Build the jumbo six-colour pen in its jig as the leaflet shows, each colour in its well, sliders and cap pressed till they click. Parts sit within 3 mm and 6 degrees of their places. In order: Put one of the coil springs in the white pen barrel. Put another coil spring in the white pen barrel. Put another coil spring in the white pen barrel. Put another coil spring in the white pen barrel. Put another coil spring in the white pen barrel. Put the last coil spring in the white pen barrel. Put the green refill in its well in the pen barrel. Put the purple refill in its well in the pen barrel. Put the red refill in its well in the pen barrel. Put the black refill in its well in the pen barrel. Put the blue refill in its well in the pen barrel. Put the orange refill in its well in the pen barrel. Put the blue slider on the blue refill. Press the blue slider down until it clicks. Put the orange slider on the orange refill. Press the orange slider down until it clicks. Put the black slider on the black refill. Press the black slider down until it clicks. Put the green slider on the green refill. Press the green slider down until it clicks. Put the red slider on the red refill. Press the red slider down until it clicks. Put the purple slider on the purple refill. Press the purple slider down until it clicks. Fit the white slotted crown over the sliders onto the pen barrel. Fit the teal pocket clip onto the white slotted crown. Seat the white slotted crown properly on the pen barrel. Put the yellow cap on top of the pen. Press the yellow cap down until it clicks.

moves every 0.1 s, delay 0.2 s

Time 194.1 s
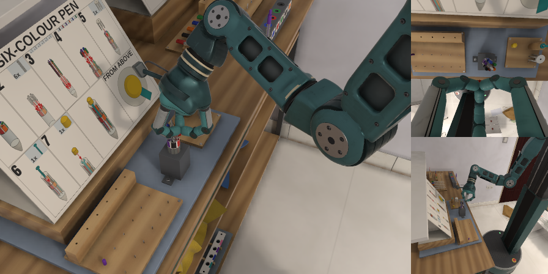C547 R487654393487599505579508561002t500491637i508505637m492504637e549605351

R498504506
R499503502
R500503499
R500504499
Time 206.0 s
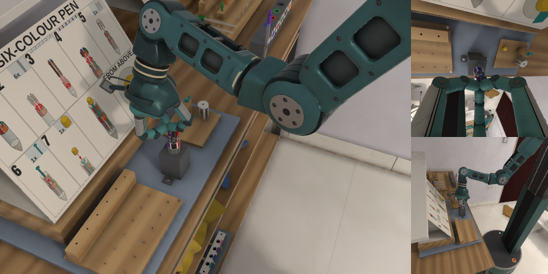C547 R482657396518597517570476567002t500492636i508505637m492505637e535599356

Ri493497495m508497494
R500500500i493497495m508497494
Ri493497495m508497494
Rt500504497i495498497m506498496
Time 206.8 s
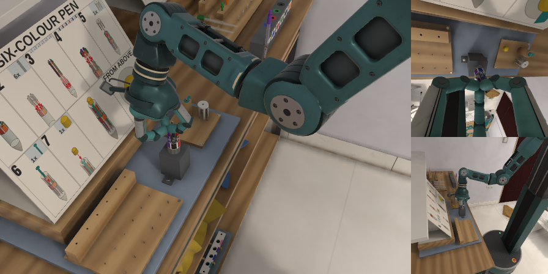C547 R481657396517597517570476567002t500492636i508505637m492505637e535599356

Rt500493500i506503500m494503500
Rt500488500i510506500m490506500
Rt500486500i512507500m488507500
Rt500490501
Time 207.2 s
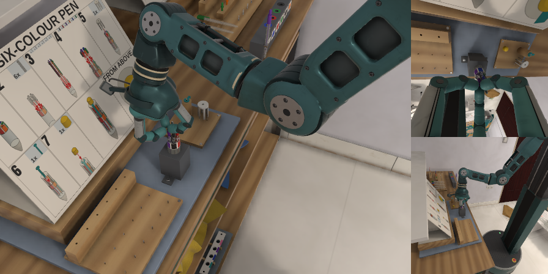C547 R481657396517597517570476567010t500487636i511507637m489507637e535599356

Rt500495500
hold
hold
R501500501
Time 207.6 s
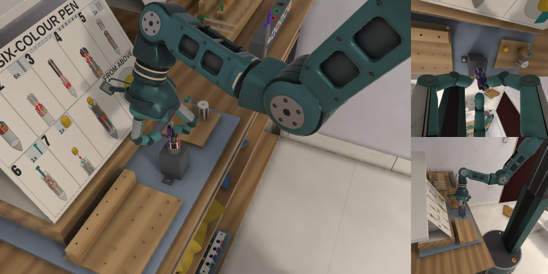C547 R481657396517597517570476567034t500475636i522513637m478513637e535599356

R504498503499501502500
R507496505498502504500
R509497507494505507500
R510499508491507510500
R509499508491507511500
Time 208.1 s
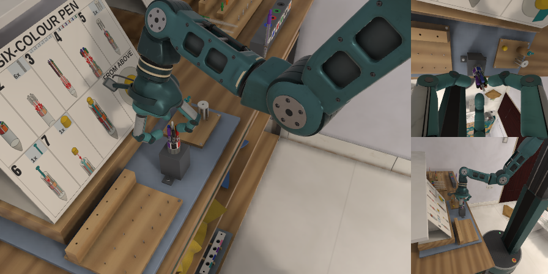C547 R483657397515598515572479566035t500474636i522513637m478513637e536600357

R507500506492506509500
R504503503495503505500
R501507500
R500510498
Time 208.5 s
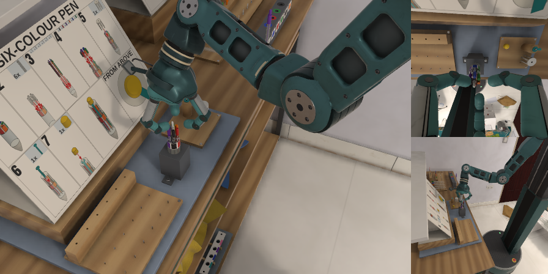C547 R486656400501600501580498560035t500474636i522513637m478513637e541600359

R500512497
R501513497t500499502
R502513498t500497504
R502513498t500495507
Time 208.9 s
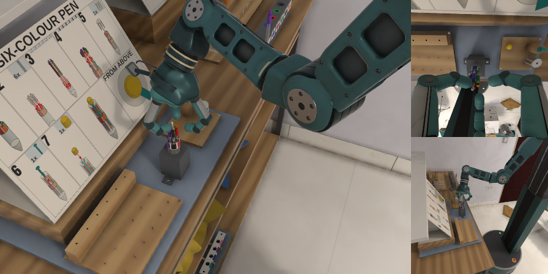C547 R486659399499600500580501560032t500478632i522513637m478513637e542600359

R502512499t500493509
Rt500492510
Rt500490511
R503510499t500489512
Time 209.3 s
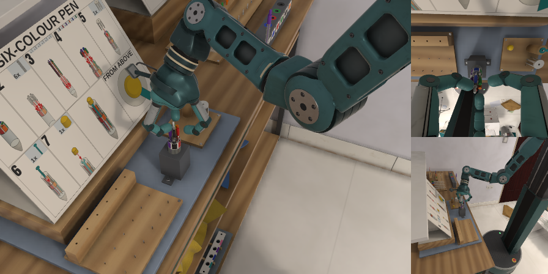C547 R485660399498600500580502560031t500480630i522513637m478513637e542600359

R503506500t500488513
R503501501t500488513
R503495501t500489511
R502489503t500496505i499499500m501499500
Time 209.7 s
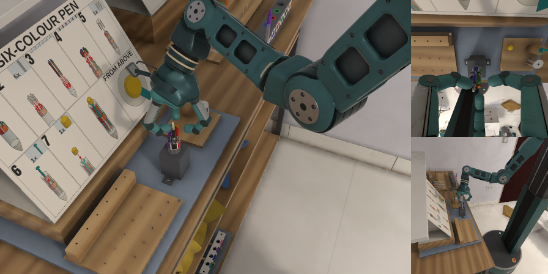C547 R486659399498600500580502560033t500477634i522513637m478513637e542600359

R501486510501502498500t500502498
R502485520501503499500t500506495
R509493533500505500500t500505495
R515502545500506500500
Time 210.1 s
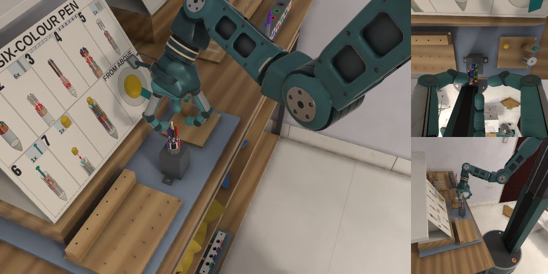C547 R486654402500600500581500559037t500470642i521512637m479512637e542600360

R518507551500506500500
R518508551500506500500
R518508548501506500500
R517507542501506500500
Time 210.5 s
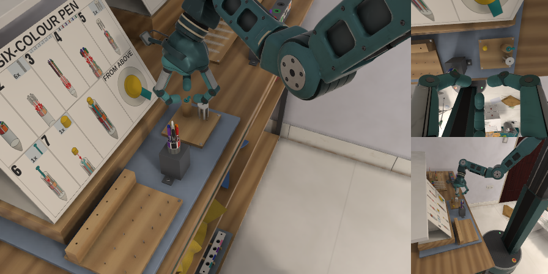C547 R492654419500600499585500553033t500475637i521512637m479512637e540594372

R512506530
R507503519501502500500
R503502508
R501501502
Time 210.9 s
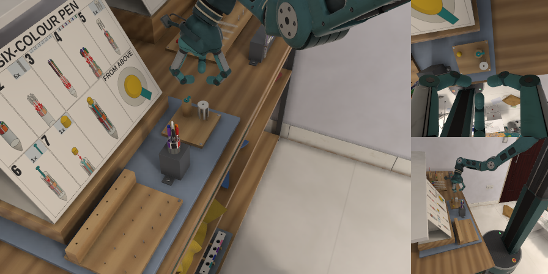C547 R498657437500600500589501546033t500475637i521512637m479512637e540584387

hold
hold
hold
hold
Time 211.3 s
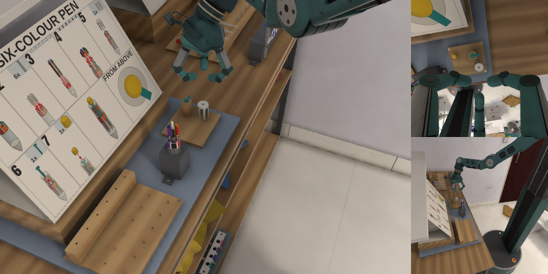C547 R499657439500600500589500545033t500475637i521512637m479512637e540582388

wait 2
R499502499
R500509499e499507501
R500517500e499514501
R500523500e499518502
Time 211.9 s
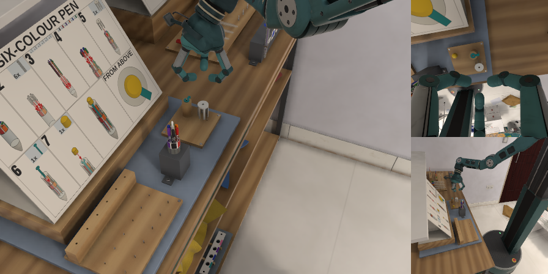C547 R499658439500600501589500545033t500475637i521512637m479512637e540583388

R499522501e499518502
R500521501e499519501
R500520500e499519501
R500518500e500519500
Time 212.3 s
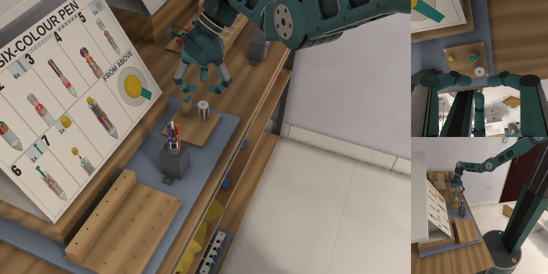C547 R499668439500600500589500545033t500475637i521512637m479512637e539591389

R500517500e500519500
R500514500e500521499
R500507500e501516498
Re500507499
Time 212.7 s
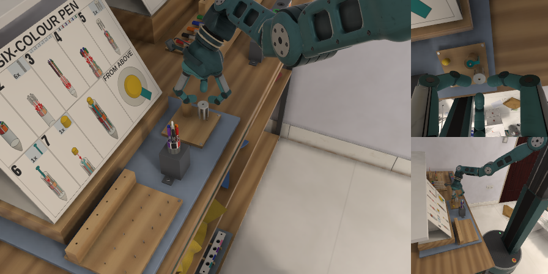C547 R499676439500600500589500545033t500475637i521512637m479512637e540599389

hold
hold
hold
R500505500
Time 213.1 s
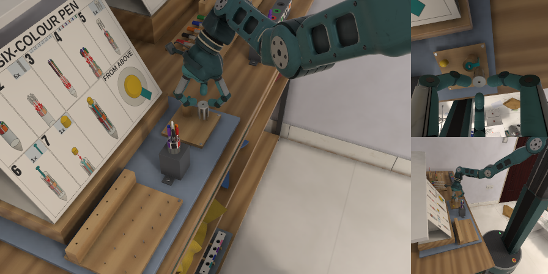C547 R499676439500600500589500545033t500475637i521512637m479512637e540601388

R500510500499501499500
R500512500
R500511500
hold
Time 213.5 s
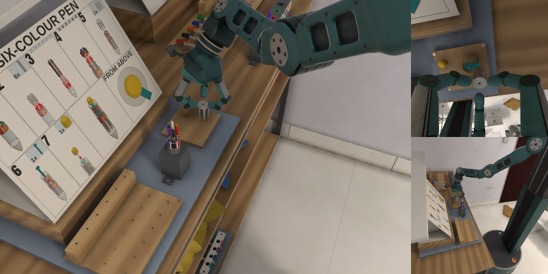C547 R499679439501600500590500544033t500475637i521512637m479512637e539599391

R500502500
hold
Rt500502500i497498500m503498500
Rt500504500i495497500m505497500
